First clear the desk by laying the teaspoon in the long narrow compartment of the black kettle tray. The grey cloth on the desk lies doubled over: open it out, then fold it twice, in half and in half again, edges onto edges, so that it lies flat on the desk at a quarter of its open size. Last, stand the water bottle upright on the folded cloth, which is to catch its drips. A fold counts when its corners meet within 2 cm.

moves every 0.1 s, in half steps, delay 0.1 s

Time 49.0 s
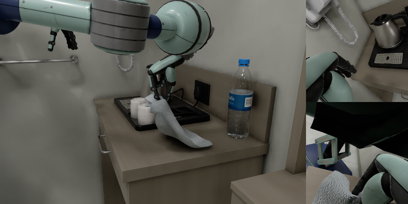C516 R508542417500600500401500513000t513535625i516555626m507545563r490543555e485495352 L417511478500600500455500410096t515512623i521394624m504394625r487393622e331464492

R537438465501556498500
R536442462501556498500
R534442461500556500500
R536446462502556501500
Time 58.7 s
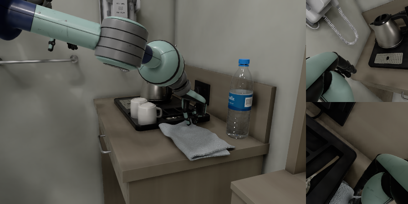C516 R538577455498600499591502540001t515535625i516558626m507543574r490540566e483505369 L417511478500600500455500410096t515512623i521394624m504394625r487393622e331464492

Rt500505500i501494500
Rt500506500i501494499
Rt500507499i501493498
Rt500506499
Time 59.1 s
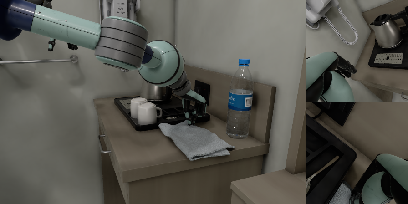C516 R538577455498600499591502540000t515540625i517552626m507543574r490540566e483505369 L417511478500600500455500410096t515512623i521394624m504394625r487393622e331464492

Rt500506499
Rt500506498r500500499
Rt501510496i501490497m500500497r500500497
R497492496t501510496
R495484496m500500497r500500497
R494472495m500500497r500500497
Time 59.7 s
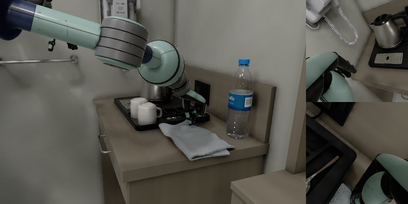C516 R538577455498600499591502540000t515542625i516552626m507544572r490540564e483504369 L417511478500600500455500410096t515512623i521394624m504394625r487393622e331464492

R488462492m500500497r500500497
R488466492m500500497r500500497
R492482494m500500497r500501497
Rm500500497r500501497
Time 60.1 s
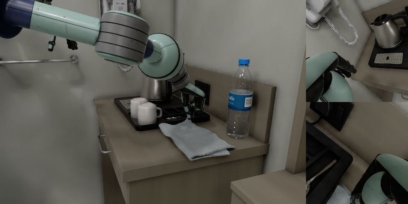C516 R536570454498600499591502540000t514542625i517552626m507544568r490540560e484502366 L417511478500600500455500410096t515512623i521394624m504394625r487393622e331464492

R499498497m500500497
Rt501508497i501492497m500501498r500501499
hold
Rt501508498m500501500r500501500
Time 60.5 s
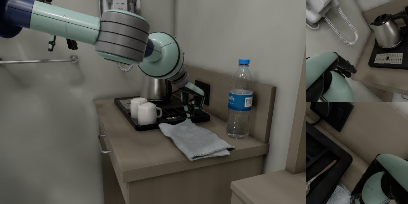C516 R536570454498600499591502540000t514542625i517552626m507544564r490541557e484502366 L417511478500600500455500410096t515512623i521394624m504394625r487393622e331464492

Rt501505498i501495498m500500502r500500501
Rt501502499i501499500m500499503r500500502
Rt501492500i500508501m500499505r500499505
Rt500484500i498517500m500499507r500498507
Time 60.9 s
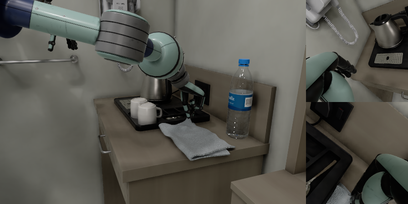C516 R536570454498600499591502540000t515541624i517553626m507544566r490542559e484502366 L417511478500600500455500410096t515512623i521394624m504394625r487393622e331464492

Rt500483500i498517500m499500506r500499507
Ri499512498m499500505
hold
Rt500499500m500500501
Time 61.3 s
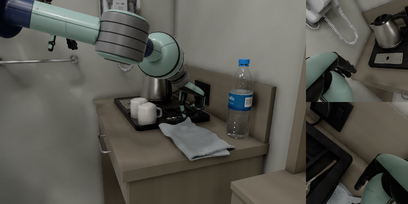C516 R536570454498600499591502540018t515524624i515570626m506543574r490540566e484502366 L417511478500600500455500410096t515512623i521394624m504394625r487393622e331464492

hold
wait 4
R502514496500494500500
R507534495500484500500
R507540495500484500500
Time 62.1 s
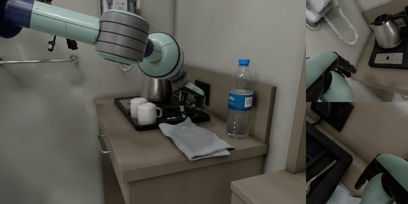C516 R536570454498600499591502541019t515523624i515571625m506543574r490541566e484502366 L417511478500600500455500410096t515512623i521394624m504394625r487393622e331464492

R503532495
R496516498
Ri499499500
R497498496
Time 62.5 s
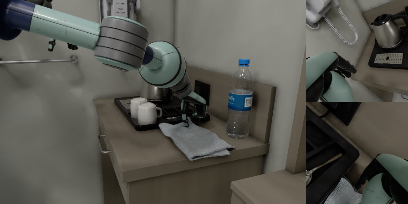C516 R538578454498600499587502548019t515523624i515571625m506543574r490541566e483505367 L417511478500600500455500410096t515512623i521394624m504394625r487393622e331464492

Ri500499500
hold
hold
Rt501503500i500497500
Rt501505500i500495500
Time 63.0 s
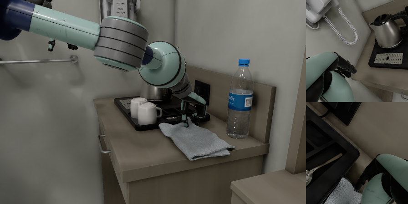C516 R538578454498600499588502548018t515523624i515570625m506543574r490541566e483505367 L417511478500600500455500410096t515512623i521394624m504394625r487393622e331464492

Rt500505500i500495500
Rt500505500i500495500
Rt500505500i500495500
Rt500505500i500494500
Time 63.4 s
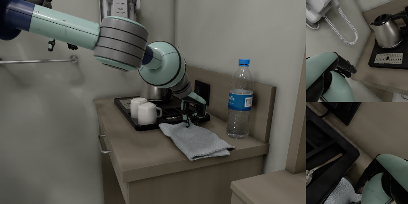C516 R538578454498600499588502548011t515528625i515565626m506543574r490541566e483505367 L417511478500600500455500410096t515512623i521394624m504394625r487393622e331464492

Rt500505500i501494500
Rt500506500i501494500
Rt500506500i501494500
Rt500506500i501493500
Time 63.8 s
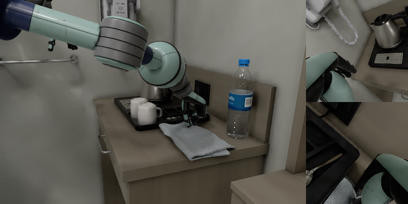C516 R538578454498600499588502548001t515534625i516558626m506543574r490541566e483505367 L417511478500600500455500410096t515512623i521394624m504394625r487393622e331464492

Rt500506499i501493499
Rt500507499i501493498
Rt500508499i501493498
Rt500506499i500495499
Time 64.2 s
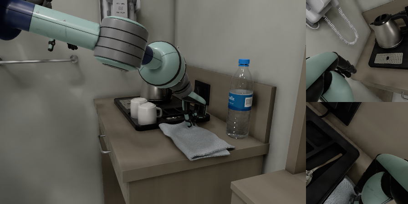C516 R538578454498600499588502548000t515538625i517554626m506543574r490541566e483505367 L417511478500600500455500410096t515512623i521394624m504394625r487393622e331464492

Rt501509497i501490497m500500498r500500498
Rt501513495i502486495m500500497r500500497
R497496496m500500497r500500497
R497488496t501513496m500500497r500500497
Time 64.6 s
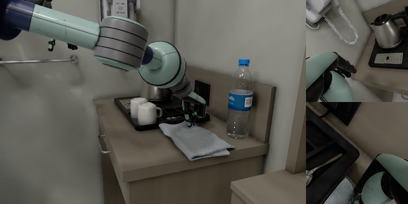C516 R538578454498600499588502548000t515538625i517553626m506543572r490541564e483505367 L417511478500600500455500410096t515512623i521394624m504394625r487393622e331464492

R495476496m500500497r500500497
R490464493m500500497r500500497
R486464491m500500497r500500497
R490476493m500500497r500501497e500494518
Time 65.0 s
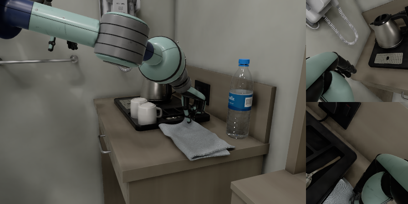C516 R537573453498600499588502548000t515538625i517554626m506544568r490541560e484503365 L417511478500600500455500410096t515512623i521394624m504394625r487393622e331464492

Rm500500497r500501497
Rm500500497
Rr500501498
Rm500501498
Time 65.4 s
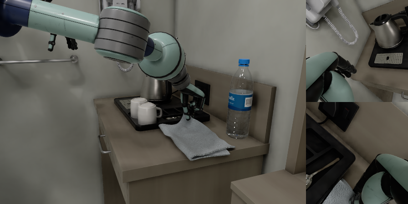C516 R536571453498600499588502548000t515538625i517554626m506544564r490542557e484501364 L417511478500600500455500410096t515512623i521394624m504394625r487393622e331464492

Rr500501499
R480476490501504498500
R458444482502508496500
R439432475502510496500
R425438471503512495500
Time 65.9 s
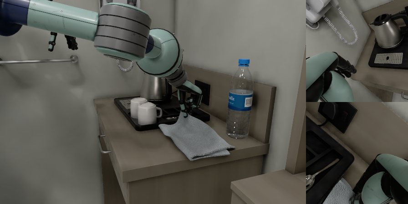C516 R532566452499600500589501546000t515538625i517554626m506545563r490543556e485498360 L417511478500600500455500410096t515512623i521394624m504394625r487393622e331464492

R416454466503514493500
R412468466503516493500
R408484465503518495500
R406498464501518494500
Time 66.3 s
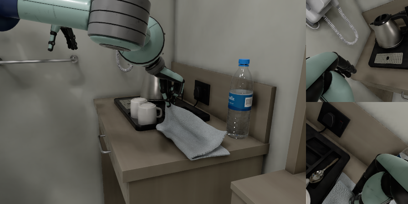C516 R515556446505600502593495537000t515538625i517554626m506545563r490543556e485494351 L417511478500600500455500410096t515512623i521394624m504394625r487393622e331464492

R406512464501516494500
R408524465503516495500
R415536468503514495500e498534532
R423548472503512495500e497538539
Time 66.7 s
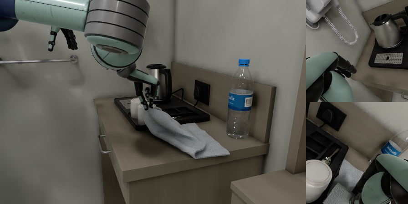C516 R496558439510599503596489525000t515538625i517554626m506545563r490543556e484496349 L417511478500600500455500410096t515512623i521394624m504394625r487393622e331464492

R439554475502508496500
R456556481
R471554486
R478552490
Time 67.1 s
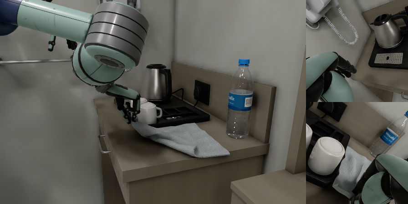C516 R483569435513599503597486519000t515539625i517554626m506545563r490543556e483502353 L417511478500600500455500410096t515512623i521394624m504394625r487393622e331464492

R487536494
R493516497
hold
hold
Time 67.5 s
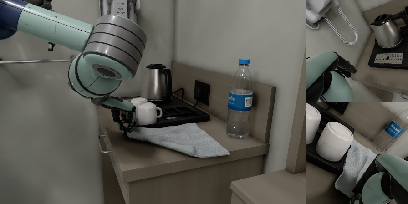C516 R480577434513599503597486519000t515539625i517554626m506545563r490543556e482506354 L417511478500600500455500410096t515512623i521394624m504394625r487393622e331464492

hold
Rt501508497i501492497m500500502r500500501
Rt500496499i499504500m500500506r500499505
Rt500487499i498514499m500498508r500496507
Rt500485499i498516499m500499508r500498507
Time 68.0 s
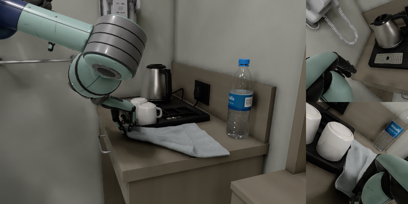C516 R480577434513599503597486519000t515537624i516556626m506544567r490542559e482506354 L417511478500600500455500410096t515512623i521394624m504394625r487393622e331464492

Rt500489500r500499506
hold
Ri500501500m500500501
hold
hold
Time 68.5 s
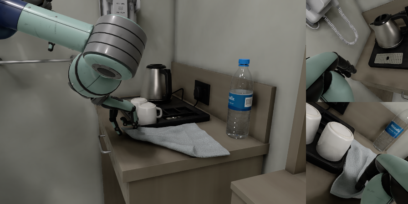C516 R480577434513599503597486519019t515523624i515570625m506543574r490540566e482506354 L417511478500600500455500410096t515512623i521394624m504394625r487393622e331464492

R499498497
R499480497
R501456498
R509444495500498500500
R519444493499492502500
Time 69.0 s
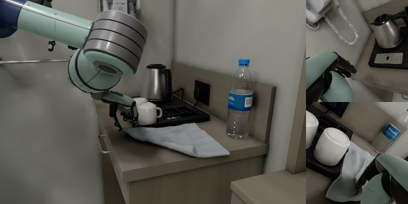C516 R480572434513599503597486519019t515523624i515570625m506543574r490540566e483504354 L417511478500600500455500410096t515512623i521394624m504394625r487393622e331464492

R540454491497476507500
R565464489494462513500
R579470485492454516500
R579472485495452515500
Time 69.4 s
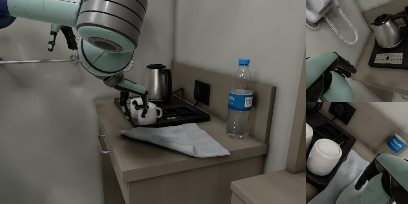C516 R491562432506600501592494539019t515523624i515570625m506543574r490540566e483494343 L417511478500600500455500410096t515512623i521394624m504394625r487393622e331464492

R575480483497452510500
R572486484498450504500
R567490486499450502500
R563494484502450501500
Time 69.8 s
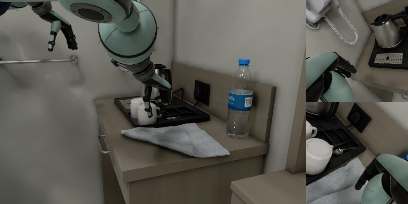C516 R506558429500600499572501569019t515523624i515570625m506543574r490540566e481483332 L417511478500600500455500410096t515512623i521394624m504394625r487393622e331464492

R557496483503454499500
R552498485501458498500
R549498486500460500500
R546498487500460500500
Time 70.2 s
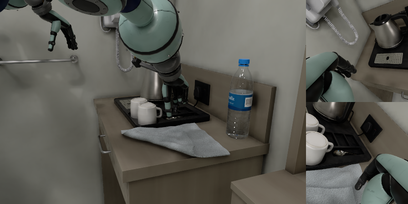C516 R519557426499600500547501588019t515523624i515570625m506543574r490540566e480481329 L417511478500600500455500410096t515512623i521394624m504394625r487393622e331464492

R546498487500460500500
R536498491501468498500
R516498494
R502498496500494500500
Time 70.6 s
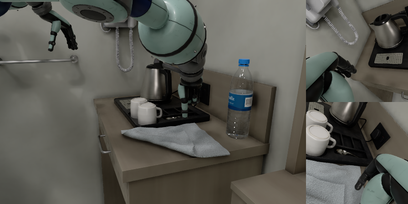C516 R528557424500600500524500597019t515523624i515570625m506543574r490540566e481483332 L417511478500600500455500410096t515512623i521394624m504394625r487393622e331464492

hold
hold
hold
R494524513498488499500
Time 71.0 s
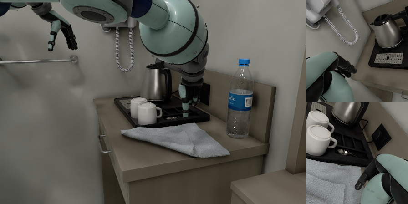C516 R527557424499600500523500597019t515523624i515570625m506543574r490540566e481483333 L417511478500600500455500410096t515512623i521394624m504394625r487393622e331464492

R489548528498476499500
R486560538498472499500
R489558537498472499500e515554580
R488554534498472499500
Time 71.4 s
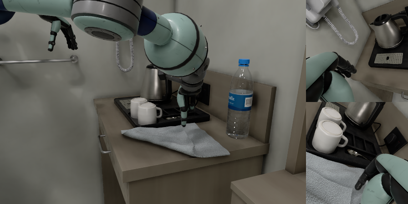C516 R526567430500600498507502600019t515523624i515570625m506543574r490540566e483489339 L417511478500600500455500410096t515512623i521394624m504394625r487393622e331464492

R488548530498474499500
R489542517
R496530505500496500500
R497514496
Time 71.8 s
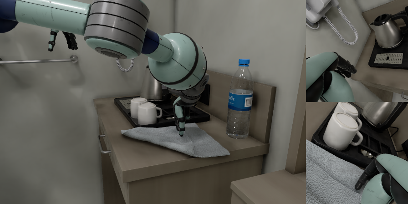C516 R524577436500600497492503600019t515523624i515570625m506543574r490540566e484497350 L417511478500600500455500410096t515512623i521394624m504394625r487393622e331464492

R498502495501500498500
R497498496
hold
Rt500502500i500499500
Rt500505500i500496500
hold
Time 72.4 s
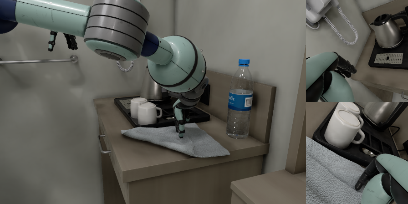C516 R524578436501600497492503600018t515524624i515570625m506543574r490540566e484498350 L417511478500600500455500410096t515512623i521394624m504394625r487393622e331464492

R499498497t500505500i500496500
Rt500505500i500496500
Rt500505500i500496500
Rt500505500i500495500
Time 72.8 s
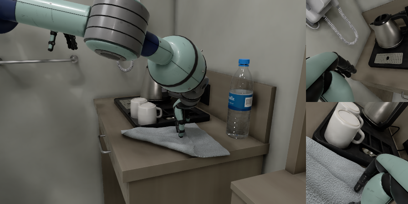C516 R524578436501600497492503600011t515529625i515565625m506543574r490540566e484498350 L417511478500600500455500410096t515512623i521394624m504394625r487393622e331464492

Rt500505500i500495500
Rt500505500i500495500
Rt500506500i501495500
Rt500506499i501495500
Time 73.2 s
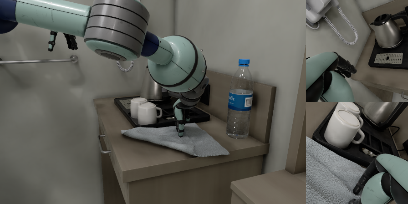C516 R524578436500600497492503600003t515533625i516559626m506543574r490540566e484498350 L417511478500600500455500410096t515512623i521394624m504394625r487393622e331464492

Rt500507499i500495500
Rt500506500i500494500
Rt500506500i501493499
Rt500508499i501492498
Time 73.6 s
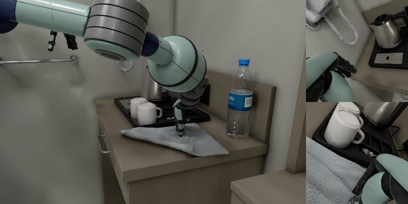C516 R524578436500600497492503600000t515537625i516556626m506543574r490540566e484498350 L417511478500600500455500410096t515512623i521394624m504394625r487393622e331464492

Rt501506498i501495498
Rt501510496i502490497m500500499r500500499
Rt501514495i502486495m500500497r500500497
Ri502486496
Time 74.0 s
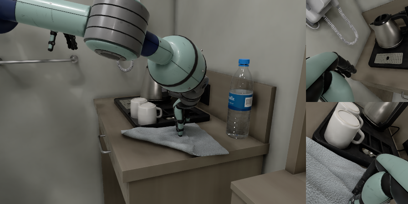C516 R524578436501600497492503600000t515538626i516555626m506543574r490540566e484498350 L417511478500600500455500410096t515512623i521394624m504394625r487393622e331464492

R497490496m500500497r500500497
R498480495m500500497r500500497
R501468489m500500497r500500497
R500462487m500500497r500500497
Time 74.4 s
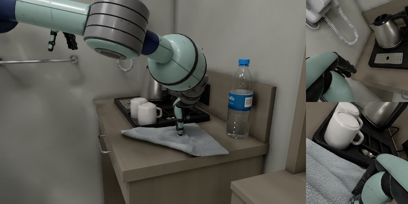C516 R524576435501600497492503600000t515537626i516554626m506543570r490540562e484497349 L417511478500600500455500410096t515512623i521394624m504394625r487393622e331464492

R499472488m500500497r500501497
Rm500500497r500501497
Rm500500497
Rm500501498r500501498
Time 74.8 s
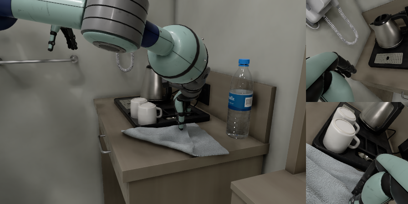C516 R524571434501600498492503600000t515537626i516554626m506543566r490541558e484494346 L417511478500600500455500410096t515512623i521394624m504394625r487393622e331464492

Rm500501498
Rm500501499r500501499
R490484484503508499500r500502499
R479460461504522500500
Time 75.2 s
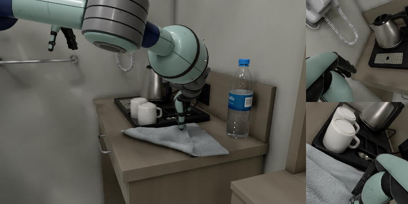C516 R524571434500600497492503600000t515537626i516554626m506544563r490542556e484494347 L417511478500600500455500410096t515512623i521394624m504394625r487393622e331464492

R470448439505534498500
R461452430506540496500
R458464435508540497500
R463476444507538499500
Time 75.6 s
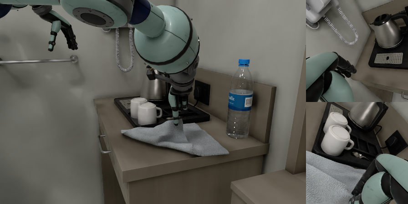C516 R519562423502600500514499599000t515537626i516554626m506545563r490544555e480482330 L417511478500600500455500410096t515512623i521394624m504394625r487393622e331464492

R466486450507536499500
R467494453505534498500
R467498453504532500500e485496475
R467498453504532500500
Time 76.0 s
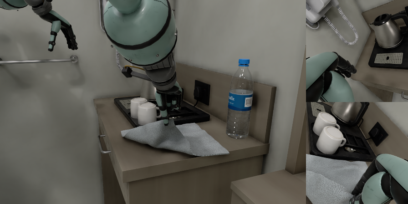C516 R511559413505600504539494592000t514537625i516554626m506545563r490544555e474472319 L417511479500600500455500410096t515512623i521394624m504394625r487393622e331464492

R463504449505534498500
R460512445506536496500
R456524443508538497500
R453534442505536498500
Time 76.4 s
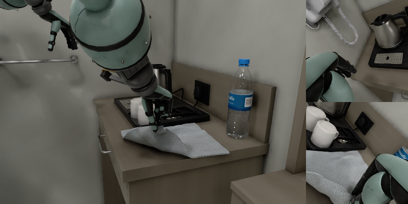C516 R503561402508600506561490579000t514537625i516554626m506545563r490544555e467471310 L417511478500600500455500410096t515512623i521394624m504394625r487393622e331465492

R455542447505530498500
R463546458504520497500
R472548466503512499500
R478550476
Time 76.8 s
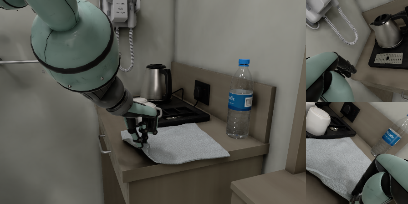C516 R495569392511599509576486563000t513537625i516554626m506545563r490544555e463475304 L417511478500600500455500410096t515512623i521394624m504394625r487393622e331465492

R487538485
hold
hold
hold
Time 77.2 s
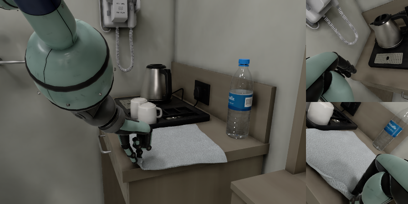C516 R492577389511599509578486561000t513537625i516554626m506545563r490544555e464478305 L417511478500600500455500410096t515512623i521394624m504394625r487393622e331465492

hold
hold
R500502496
R502502496
hold
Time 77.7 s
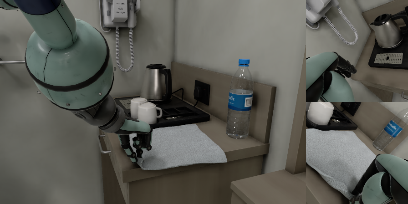C516 R492577389511599509578486562000t513537625i516554626m506545563r490544555e464478305 L417511478500600500455500410096t515512623i521394624m504394625r487393622e331465492

hold
R499500497
Rt502511497i501491497m500500501r500499501
Rt502500498i500502499m500499505r500498505
Rt502490499i499514500m500499509r500496507
Rt502487499i499515499m500499509r500499506
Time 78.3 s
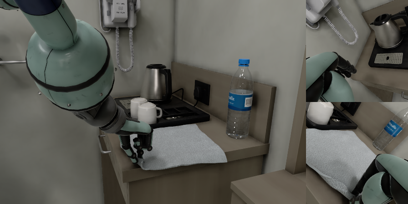C516 R492577389511599509578486562000t513537625i516554626m506544565r490542557e464478305 L417511478500600500455500410096t515512623i521394624m504394625r487393622e331465492

Rt501487500i499514499r500499506
Rt500494500i500506500
Ri500502500
hold
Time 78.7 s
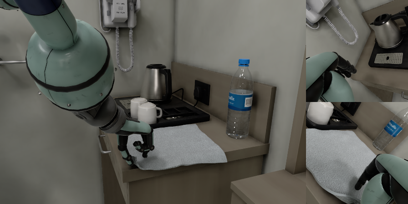C516 R492577389511599509578486562018t515524624i515570625m506543574r490540565e464478305 L417511478500600500455500410096t515512623i521394624m504394625r487393622e331465492

hold
hold
R499484497
R499462497
R496450503
